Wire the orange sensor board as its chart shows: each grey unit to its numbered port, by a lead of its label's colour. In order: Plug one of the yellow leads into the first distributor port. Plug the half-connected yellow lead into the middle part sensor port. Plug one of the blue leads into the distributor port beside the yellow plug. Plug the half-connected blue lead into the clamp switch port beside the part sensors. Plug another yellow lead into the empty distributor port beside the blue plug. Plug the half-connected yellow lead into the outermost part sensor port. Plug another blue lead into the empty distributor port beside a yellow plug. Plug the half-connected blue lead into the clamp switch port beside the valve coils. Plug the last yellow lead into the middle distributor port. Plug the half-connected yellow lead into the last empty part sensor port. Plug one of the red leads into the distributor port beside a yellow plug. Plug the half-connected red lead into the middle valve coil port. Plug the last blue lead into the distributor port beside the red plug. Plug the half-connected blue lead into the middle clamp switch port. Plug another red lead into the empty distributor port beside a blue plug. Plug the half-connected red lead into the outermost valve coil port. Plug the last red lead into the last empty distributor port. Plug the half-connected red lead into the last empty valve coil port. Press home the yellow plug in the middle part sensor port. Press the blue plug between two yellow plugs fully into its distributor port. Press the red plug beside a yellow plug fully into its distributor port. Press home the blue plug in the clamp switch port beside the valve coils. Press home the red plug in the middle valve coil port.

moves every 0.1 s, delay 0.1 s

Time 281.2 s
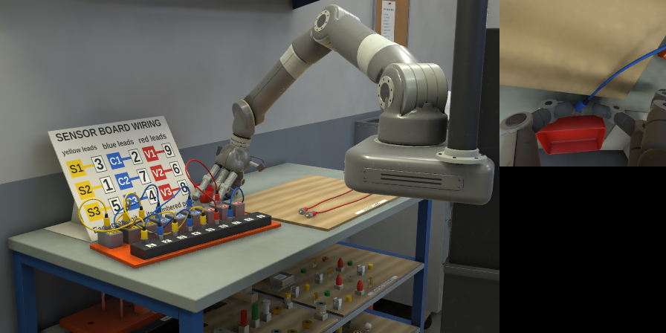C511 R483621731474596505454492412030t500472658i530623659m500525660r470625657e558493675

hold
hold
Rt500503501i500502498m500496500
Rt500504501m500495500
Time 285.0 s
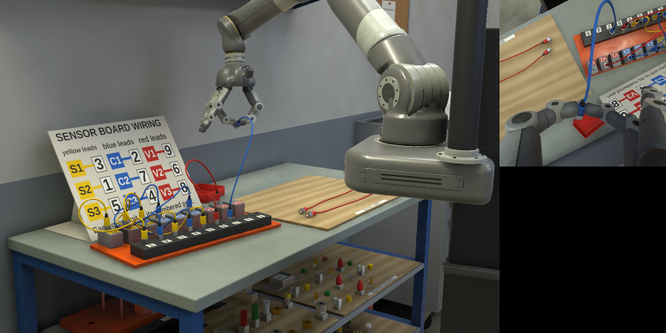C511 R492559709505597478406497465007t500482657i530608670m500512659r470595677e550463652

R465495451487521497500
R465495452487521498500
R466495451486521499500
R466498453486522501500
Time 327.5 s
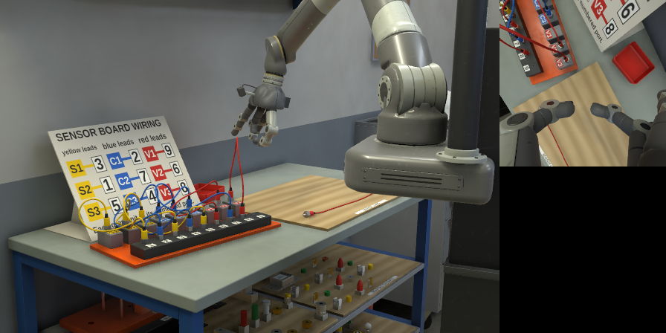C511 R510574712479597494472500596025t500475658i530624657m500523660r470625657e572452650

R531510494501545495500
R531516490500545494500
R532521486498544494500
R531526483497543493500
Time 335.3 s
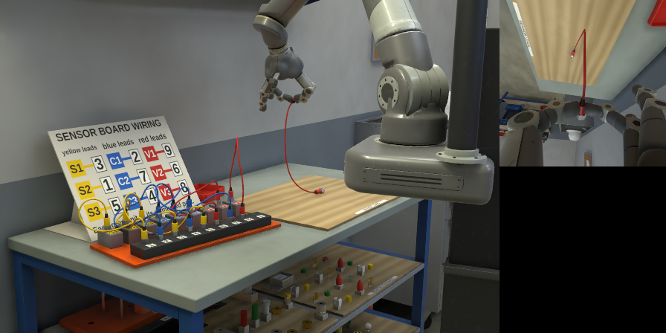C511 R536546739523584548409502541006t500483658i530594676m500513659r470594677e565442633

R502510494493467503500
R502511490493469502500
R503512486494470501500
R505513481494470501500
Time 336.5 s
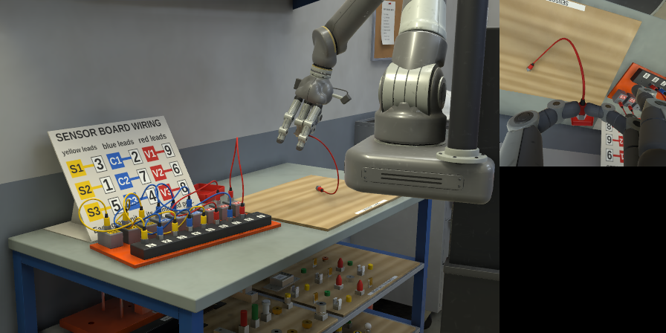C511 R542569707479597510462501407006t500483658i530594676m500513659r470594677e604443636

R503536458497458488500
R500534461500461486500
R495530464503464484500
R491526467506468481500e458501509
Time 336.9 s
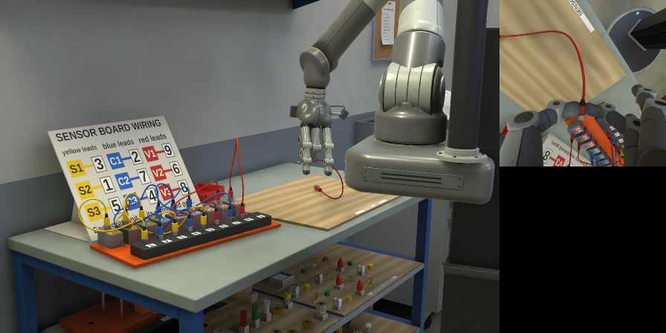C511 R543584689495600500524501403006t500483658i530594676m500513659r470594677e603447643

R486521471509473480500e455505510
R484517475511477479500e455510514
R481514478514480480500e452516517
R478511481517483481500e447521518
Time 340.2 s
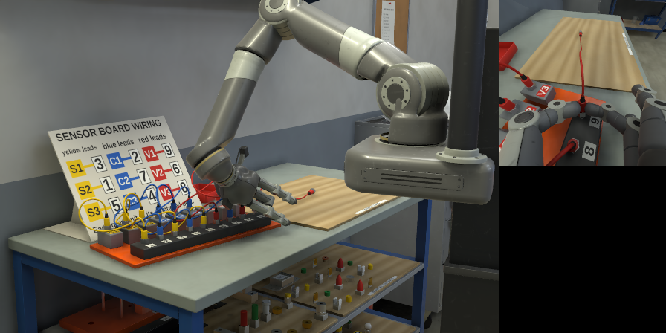C511 R507608666542559569585501448006t500484658i530594677m500513660r470594677e522484647

R496505492e498503500
hold
hold
hold
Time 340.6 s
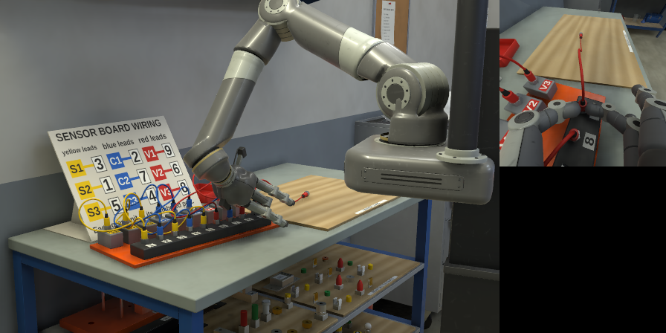C511 R505608663541560569586500448006t500484658i530594677m500514661r470594677e522485648

hold
hold
hold
R500504500
hold
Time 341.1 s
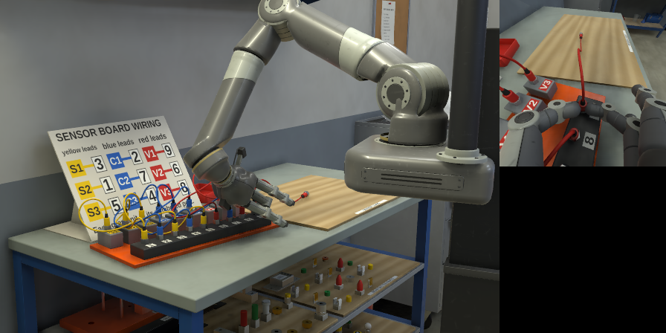C511 R505608663541560569586500449006t500484658i530594677m500514661r470594677e522485648

R500506500
R500508500
R500509501
R500509501
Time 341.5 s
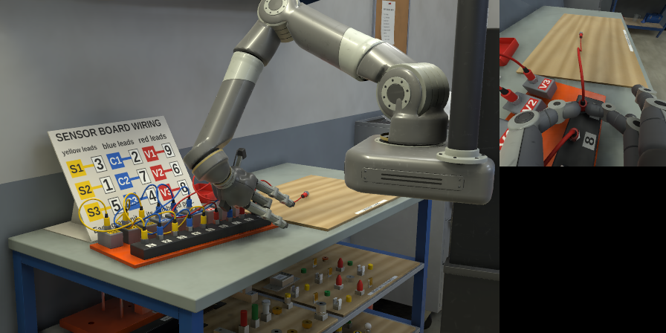C511 R505609663541560569586500448006t500484658i530594677m500514661r470594677e521486648

R501512501
R501514502
R501515501
hold
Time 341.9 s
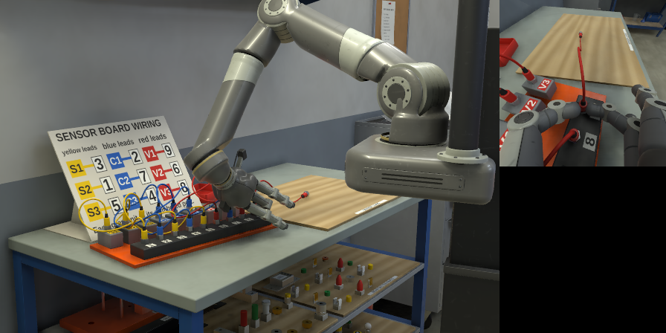C511 R505609664541560569585501448007t500484656i530594677m500515660r470594677e521486648

R500514501
hold
R500513501
R500509501
R500505501
R500502501
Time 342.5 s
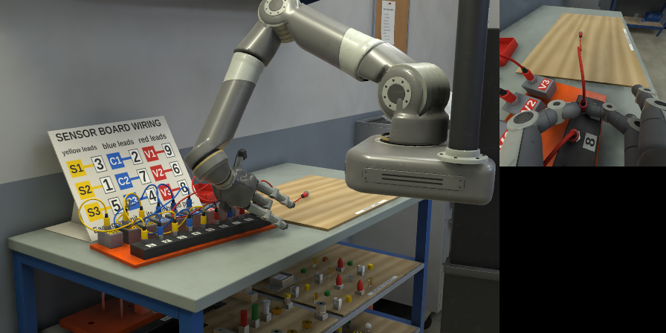C511 R505609664541560569585501448007t500484656i530594677m500515659r470594677e521486648

R500500501
R500500501500500500500
hold
hold
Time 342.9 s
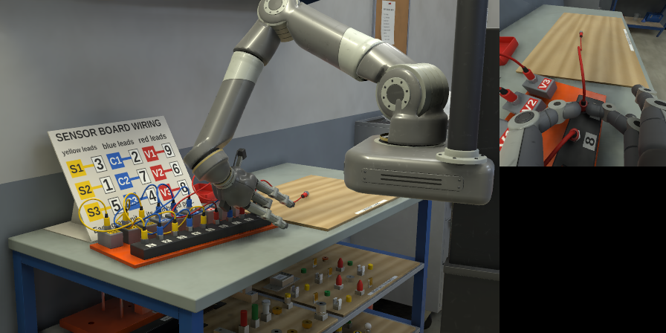C511 R505609664541560568586500448006t500485657i530594677m500515661r470594677e522485647

hold
Rt500507496i500504498m500485492r500504498
Rt500500499i500516491m500495496r500516491
Rt500493500i500517491m500505499r500517491
Rt500490501i500520487m500508500r500520487
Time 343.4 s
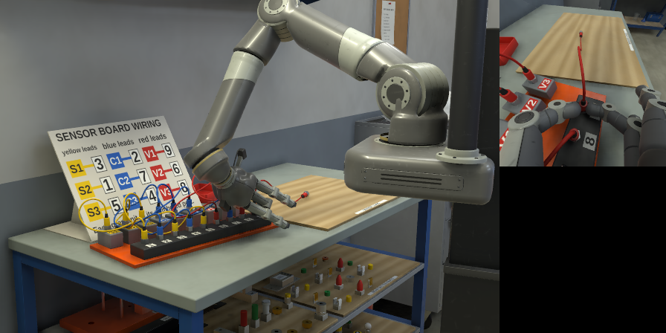C511 R505609664541560568586500448007t500484657i530604672m500515660r470604672e522485647

Rt500490501i500516489m500509500r500516489
Rt500492501i500512490m500505500r500512490
Rt500497500
Rt500500501r500503497
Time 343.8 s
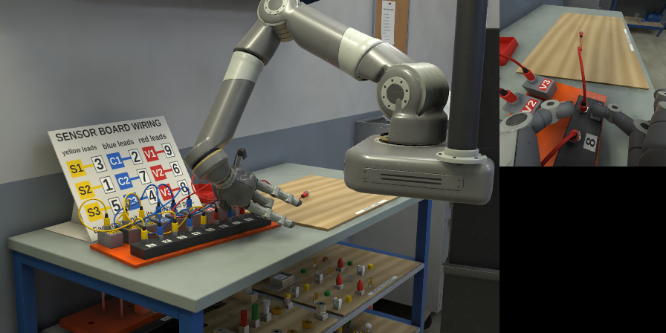C511 R505609664541560568586500448026t500474658i530623659m500523660r470622659e522485648

R500494499t500501500r500503497
R500486498e505490499
R500477496t500501500e509483498
R501471494e513476496
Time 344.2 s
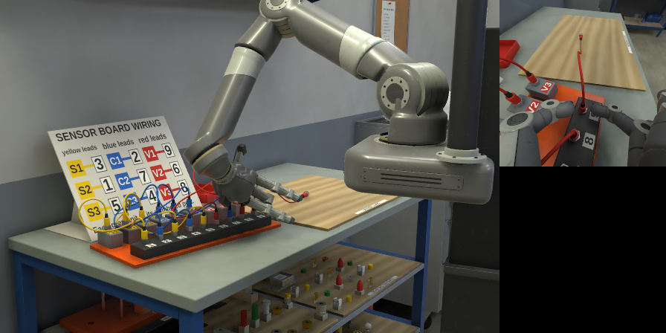C511 R505605663541560568586500448025t500475658i530624657m500523660r470621661e523483647

R507467488498500501500m500499500r500503497
R516465482495500503500
R517465484490500506500
R512466490484501509500r500503497e557450494
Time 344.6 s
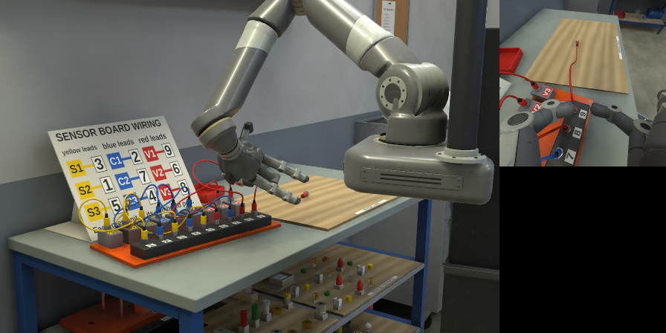C511 R509591657538566565586501449024t500475658i530624657m500522660r470619662e532470645

R507468495480501511500e564447483
R504468498480503512500r500503497e563451475
R503469502480505512500r500503497e558459470
R503470505480506512500r500503497e551467466
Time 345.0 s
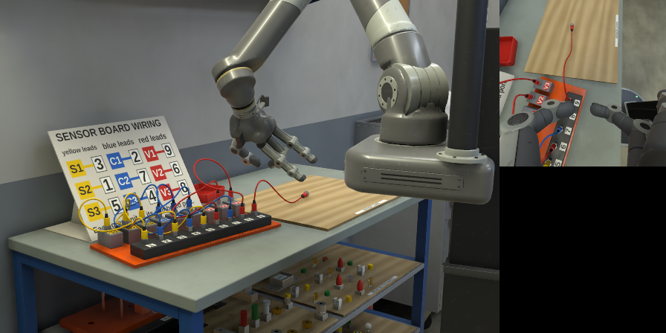C511 R512577655527586544585501447024t500475658i530625657m500522660r470618663e557448639

R504469511482512512500e544475469
R506464520486524512500
R509466531489534511500
R514476541492540509500r500506495
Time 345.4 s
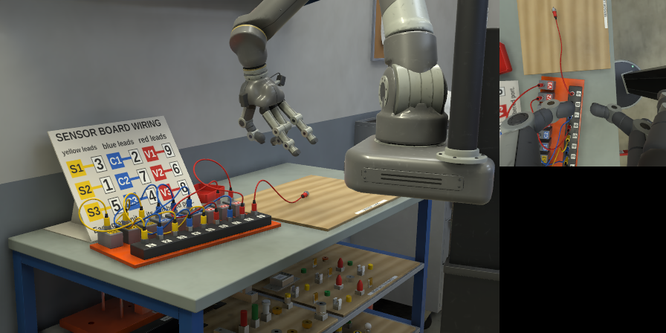C511 R515562660518597517567501426024t500475658i530625657m500522660r470616665e576436625

R518487546494542508500
R520496549496542508500
R521502550498540508500r500505496
R522507551500539508500r500505496
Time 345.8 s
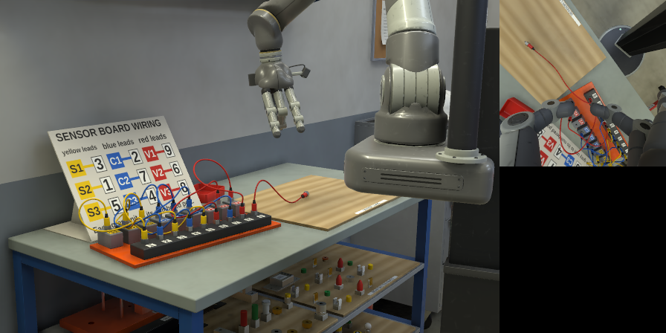C511 R522558679510599500511499401024t500475658i530625657m500522660r470618663e584437629

R522510550501539507500r500505496
R521513549502539507500r500504496
R519518547503540507500
R518523544504541506500r500503497
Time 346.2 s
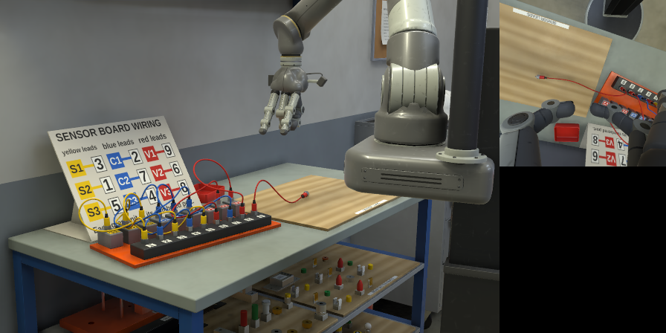C511 R531563701498600498452498412024t500475658i530625657m500522660r470622659e588442638

R516528540505541504500
R513532537505541503500r500505496
R511536534505542502500
R510539530505541501500r500502498
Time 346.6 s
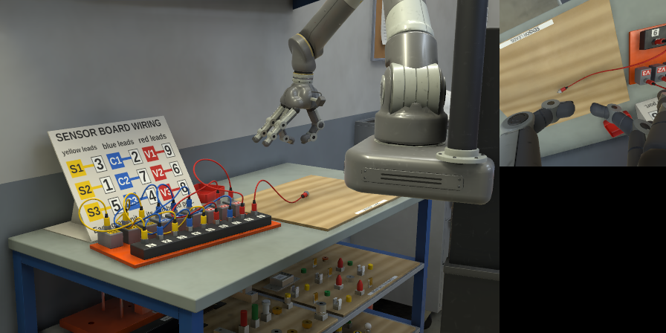C511 R538576719494600506409497458024t500475658i530625657m500522660r470624658e588448647

R508540528505540501500
R507541527505539500500
R507538525505536499500
R505532520504530499500
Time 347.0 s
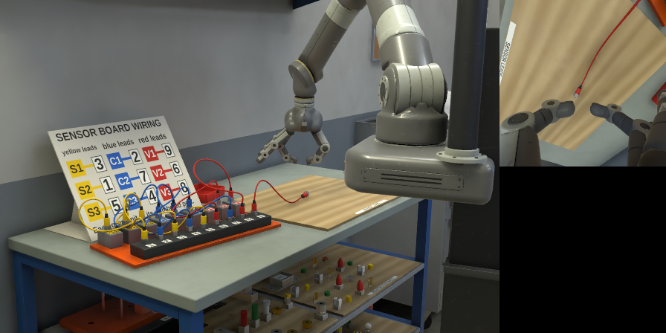C511 R543594732500599513402498519024t500475658i530625657m500522660r470625657e579457657

R504522514503522499500
R502514509503513500500
R500508505502507500500
R500504502501504500500
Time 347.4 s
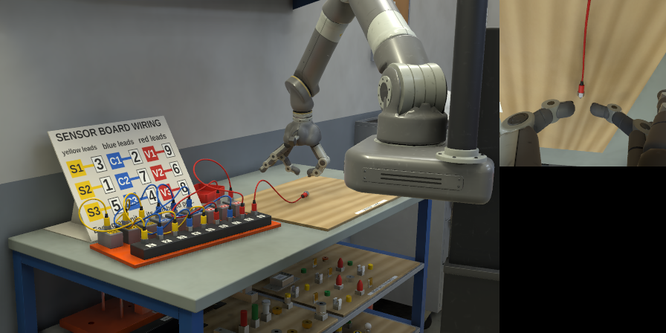C511 R544602738505599516412497547024t500475658i530625657m500522660r470625657e570465662

R500502501501502500500
hold
R500500500500500499500
hold
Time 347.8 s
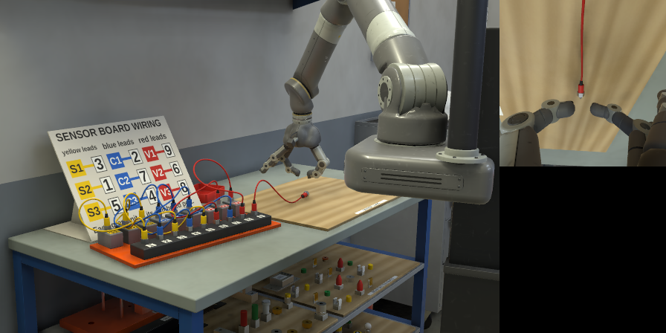C511 R545603738506598516413497549024t500475658i530625657m500522660r470625657e569466662

R499500500500500500500
hold
hold
R500507500502500499500
R500515500503500498500
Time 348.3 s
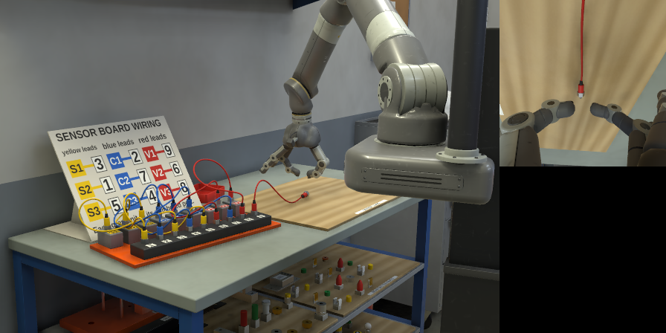C511 R544603738506598517413497550024t500475658i530625657m500522660r470625657e568466662

R500521499504500498500
R500523499505500498500
R501523499504500498500
R500519500
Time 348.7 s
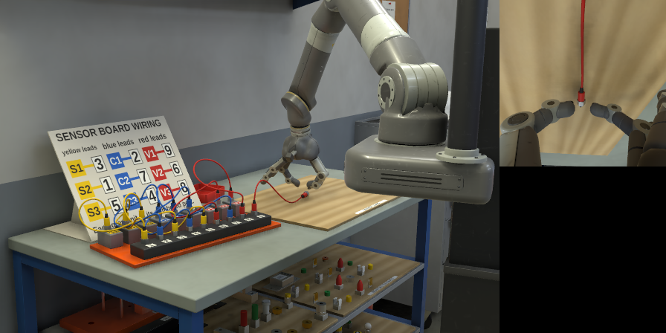C511 R545613738509597522413497550024t500475658i530625657m500522660r470625657e562469664

R500516500501500499500
R500512500
R499509499
R500507500
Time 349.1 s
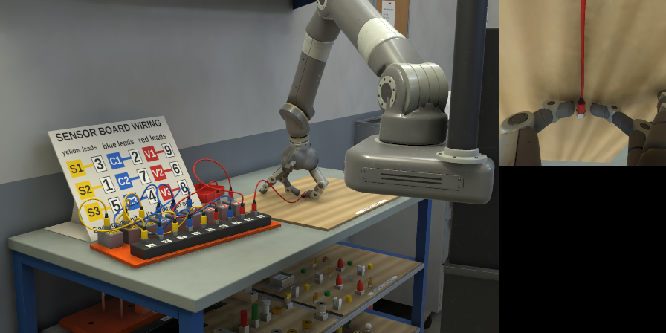C511 R544619738511597524413497550024t500475658i530625657m500522660r470625657e558474665

hold
Ri500499501
Rt500499501
hold
Rt500503501i500500501m500496500
Rt500504501
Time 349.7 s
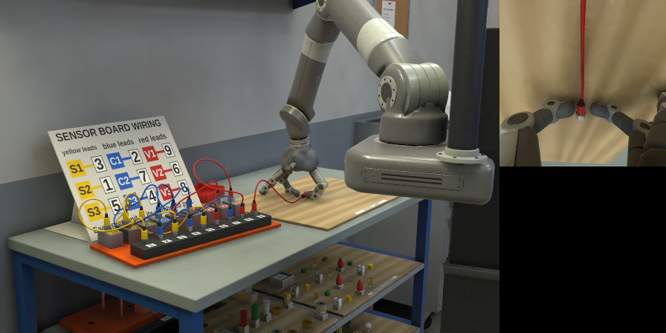C511 R545620738510597524413497549023t500476657i530625657m500522660r470625657e558475666

Rm500496500
Rt500503501m500496500
Rt500503501m500496501
Rm500496501
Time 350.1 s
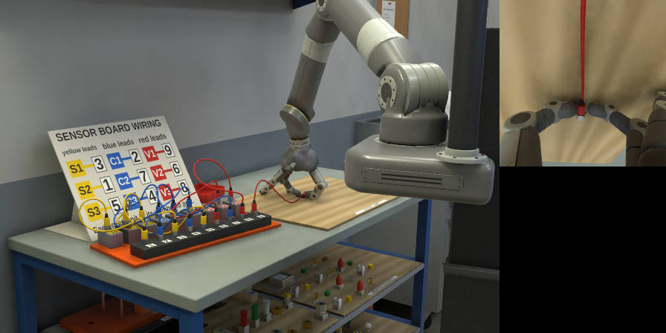C511 R545620738510597524413497549015t500479657i530625657m500517660r470625657e558475666

Rt500503501m500495500
Rt500498501m500498500
Rt500502499i500499501m500495497r500498502
Rt500505497i500496504m500490494r500493506
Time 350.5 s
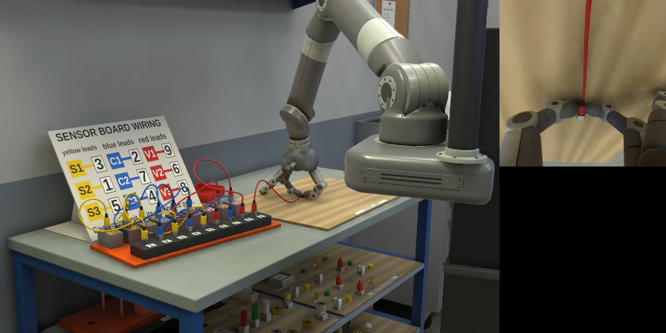C511 R544620738510597524413497549010t500481657i530624658m500514660r470625657e558475666

Rt500508496i500492507m500486492
R500500499i500491508m500488493r500492506
R501496499t500509496i500491508m500487493r500492506
R502491499i500490508r500492506e505494498
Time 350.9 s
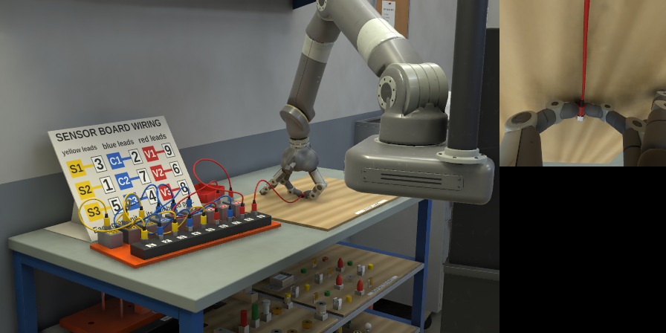C511 R544620738510597524413496549007t500482657i530622659m500512659r470618663e558474666

R501486499t500509496i500490508r500492505
R500482500t500508497i500493505m500489495r500492505
R499481500t500505498i500496503m500493497r500492505
R500484500t500504498m500494498r500492505
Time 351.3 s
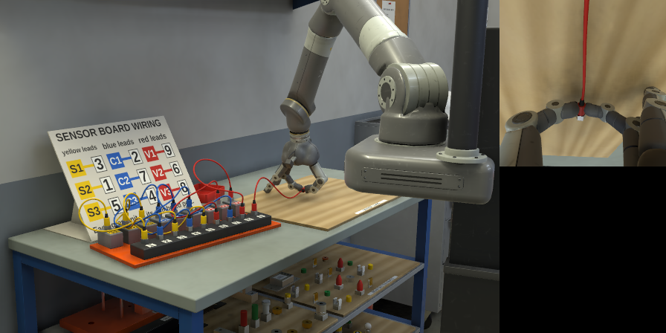C511 R545614738510597524413497549007t500482657i530610669m500512659r470607670e561471664

R501489500i500498501r500493504
Ri500499500r500496502
Ri500499500
Ri500496502r500498500
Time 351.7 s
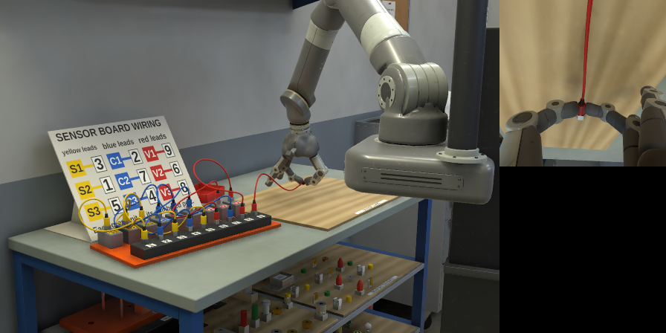C511 R545609738510597524413497550007t500482657i530607671m500513660r470599675e562468662

Ri500494503
R499499499i500494503r500497501
R494493495497501502500i500495503
R488487490494501503500i500495502r500498501
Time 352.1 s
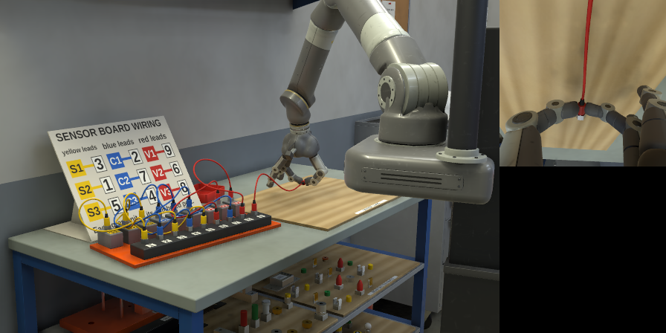C511 R545609738511597524413497550007t500482657i530601673m500513660r470597675e562468662

R481478483491501505500m500493496
R474471477488502507500t500505497m500491495
R468465473485503508500t500506497i500498501m500490495
R465463471483503509500t500507496m500489494
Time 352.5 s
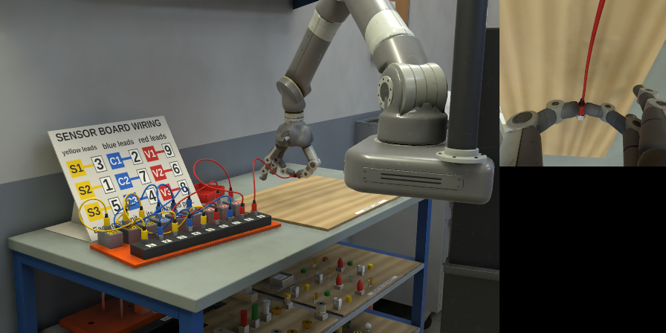C511 R536601731504599511415497552007t500482657i530596675m500512660r470595676e567463660

R464463469482503510500t500508496m500487493
R464463468482504511500t500509495m500486492
R462465467483504511500
R462468467483503511500t500510495m500485492
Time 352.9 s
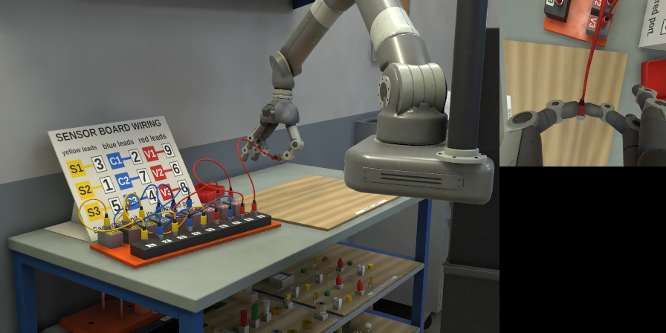C511 R521584717490599487417499556006t500482657i530595676m500512660r470595676e572460658

R460471466484503511500
R460473465485503510500
R459475464485503510500
R458479464486504511500e504504505
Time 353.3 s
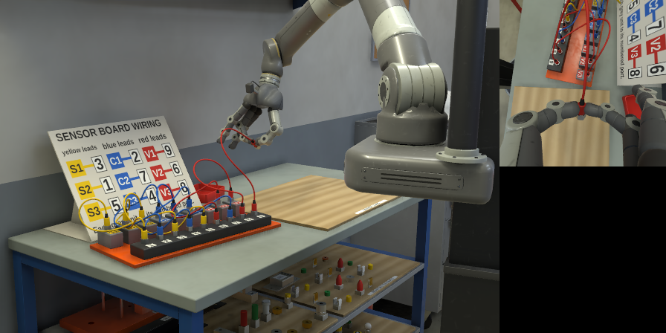C511 R503571701474591467420499560006t500483657i530595676m500512660r470595676e574459657

R458483464486504511500
R460486465487503511500
R460496465487503511500
R462506467488504511500
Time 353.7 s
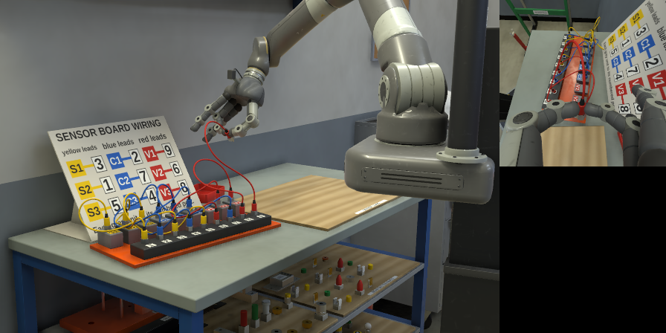C511 R485563685459578452423500564006t500483657i530595676m500512660r470595676e574460659

R469519473489504509500
R477529479492503507500
R483535485495503506500
R489536490497503504500
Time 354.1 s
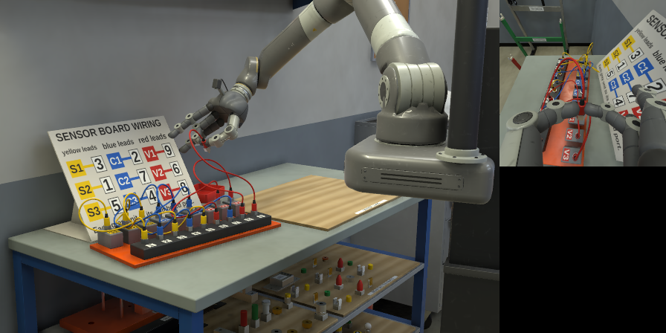C511 R471570673448564443426500567006t500483657i530595676m500512660r470595676e572469666

R493535494499503502500
R495534496500503500500
R496534496500503500500
R497532497500503500500
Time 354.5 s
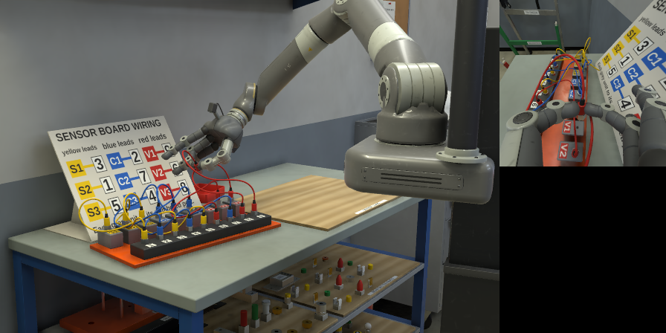C511 R467585670444560443429500570006t500483657i530595676m500512660r470595676e570479672

R499528497
R501523496
R501518495t500508496m500486493
R501512497t500505498i500499500m500491496r500499501
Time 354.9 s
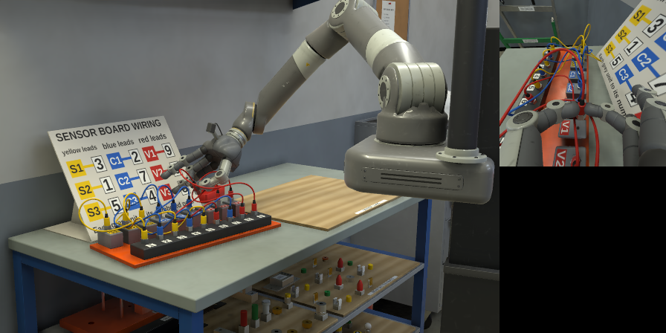C511 R466597668443560444430500572006t500483657i530595676m500512660r470595676e569487675

R501507498t500504498m500492496
R501504499t500505498r500499500
hold
R501501500i500501500
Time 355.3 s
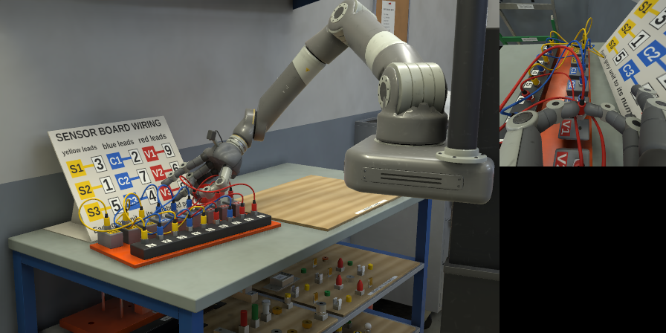C511 R466601667443560444430500572007t500482658i530594677m500512660r470594677e568489676

hold
hold
hold
R504504504
R507507508
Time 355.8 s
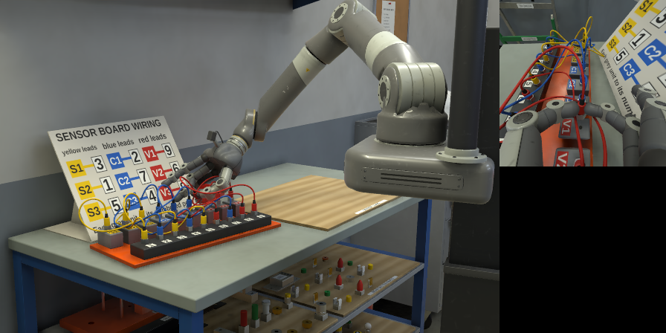C511 R466602667443560444430500572007t500482658i530595676m500512660r470594676e568489676

R506507507
R502506503
R500505501
R501504501m500491495r500501500
